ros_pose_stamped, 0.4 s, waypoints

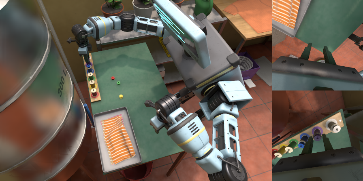R 658 -352 75, 0 0 -100, -24 -97 0, 32. L 380 272 164, 0 0 -100, -93 -36 0, 40. Base. Camera 588 579 983, -15 -54 -82, -96 27 0
right_pose: {position: {x: 0.6578, y: -0.3516, z: 0.0755}, orientation: {x: 0.992, y: -0.123, z: 0.001, w: 0.002}}
right_gripper: {position: 0.0323}
left_pose: {position: {x: 0.3802, y: 0.2720, z: 0.1641}, orientation: {x: -0.825, y: 0.564, z: 0.002, w: 0.000}}
left_gripper: {position: 0.0403}
base: {forward: 0.0000, left: 0.0000, turn_left: 0.000}

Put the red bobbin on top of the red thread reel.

right_pose: {position: {x: 0.6576, y: -0.3518, z: 0.0995}, orientation: {x: 0.992, y: -0.123, z: 0.001, w: 0.002}}
base: {forward: -0.0001, left: 0.0002, turn_left: 0.000}
